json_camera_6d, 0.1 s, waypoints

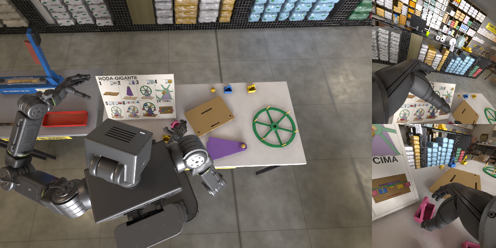R -56 7 1265, -36 -13 92, 77 -60 22, 60, tips 13 3 104, 20 75 105, 6 76 105, -8 34 55, -18 33 50. L -400 -152 830, 87 1 50, 19 92 -35, 81, tips 13 10 103, 18 -89 104, 3 -89 105, -11 -90 102, -24 -88 86. Base. Camera 1228, 1 -36 -93
{"right": {"position": [-0.056, 0.007, 1.265], "rotation": [-0.521, -0.794, -0.313, 0.772, -0.595, 0.222], "gripper": 0.060, "thumb": [0.013, 0.003, 0.104], "index": [0.020, 0.075, 0.105], "middle": [0.006, 0.076, 0.105], "ring": [-0.008, 0.034, 0.055], "little": [-0.018, 0.033, 0.050]}, "left": {"position": [-0.400, -0.152, 0.830], "rotation": [0.464, -0.395, -0.793, 0.186, 0.918, -0.349], "gripper": 0.081, "thumb": [0.013, 0.010, 0.103], "index": [0.018, -0.089, 0.104], "middle": [0.003, -0.089, 0.105], "ring": [-0.011, -0.090, 0.102], "little": [-0.024, -0.088, 0.086]}, "base": [0.000, 0.000, 0.000]}

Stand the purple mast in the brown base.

{"right": {"position": [-0.047, 0.010, 1.241], "rotation": [-0.514, -0.796, -0.319, 0.773, -0.591, 0.230], "gripper": 0.061, "thumb": [0.013, 0.003, 0.104], "index": [0.020, 0.075, 0.105], "middle": [0.006, 0.076, 0.105], "ring": [-0.008, 0.034, 0.055], "little": [-0.017, 0.033, 0.050]}, "left": {"position": [-0.399, -0.152, 0.830], "rotation": [0.464, -0.396, -0.792, 0.186, 0.918, -0.350], "gripper": 0.081, "thumb": [0.013, 0.010, 0.103], "index": [0.018, -0.089, 0.104], "middle": [0.003, -0.089, 0.105], "ring": [-0.011, -0.090, 0.102], "little": [-0.024, -0.088, 0.086]}, "base": [0.000, 0.000, 0.001]}
